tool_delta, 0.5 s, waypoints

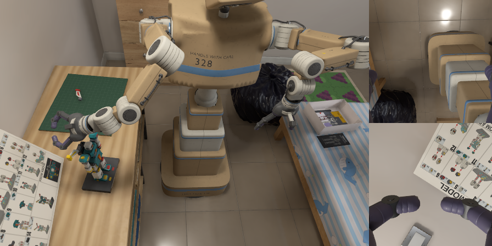R -407 694 473, -89 44 9, 17 50 -85, 22, tips 0 -20 130, 0 19 131. L 421 758 584, 0 100 0, -100 0 -6, 126, tips 0 75 146, 0 -74 147. Base. Camera 1784, 5 79 61, 100 -7 0

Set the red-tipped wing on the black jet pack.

R536457605474520431501t500500500i500499500 L500500500500500500500 B499500500
